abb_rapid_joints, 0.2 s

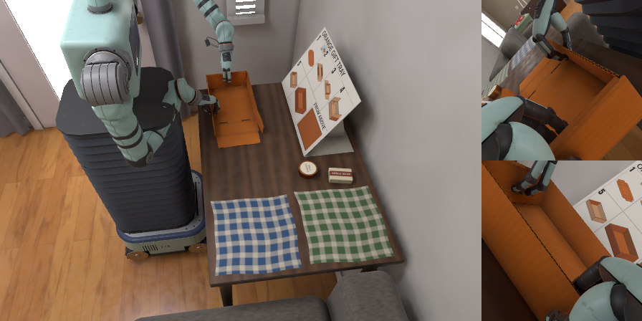R joints 4 2 -59 105 -5 -88 74, 296 59 25, 10 2 -100, 97 22 10, 0, tips 13 35 102, 14 45 103, 4 43 104. L joints 54 69 -90 96 -59 36 84, 375 247 34, 0 -4 -100, -4 100 -4, 14, tips 14 -28 103, 21 -54 104, 3 -55 104. Torso joints 297. Base. Camera 290 -987 1063, 7 60 -79, 99 -13 -1
T_ROB_R: MoveAbsJ [3.7,2.0,-58.8,105.4,-4.9,-88.1,73.6], vmax, fine, tool0;
T_ROB_R: g_MoveTo 0.0;
T_ROB_R: Set_thumb [13.2,35.5,102.2];
T_ROB_R: Set_index [13.9,45.3,103.3];
T_ROB_R: Set_middle [4.0,43.3,104.5];
T_ROB_L: MoveAbsJ [54.3,68.9,-90.0,95.9,-59.5,36.4,83.5], vmax, fine, tool0;
T_ROB_L: g_MoveTo 14.3;
T_ROB_L: Set_thumb [14.2,-27.6,103.1];
T_ROB_L: Set_index [21.2,-53.8,104.3];
T_ROB_L: Set_middle [3.2,-55.2,104.1];
Set_torso [297.3];
Set_base [0.0,0.0,0.0];

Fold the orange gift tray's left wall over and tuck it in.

T_ROB_R: MoveAbsJ [3.9,2.1,-58.8,104.8,-5.0,-87.7,73.7], vmax, fine, tool0;
T_ROB_R: Set_thumb [14.6,58.4,90.1];
T_ROB_R: Set_index [16.4,30.4,95.4];
T_ROB_R: Set_middle [4.2,33.6,99.1];
T_ROB_L: MoveAbsJ [52.4,69.1,-87.9,95.1,-57.6,38.0,79.5], vmax, fine, tool0;
T_ROB_L: g_MoveTo 0.2;
T_ROB_L: Set_thumb [16.0,-51.7,92.0];
T_ROB_L: Set_index [17.1,-35.1,96.9];
T_ROB_L: Set_middle [3.4,-47.6,101.2];
Set_base [-0.1,0.0,0.0];
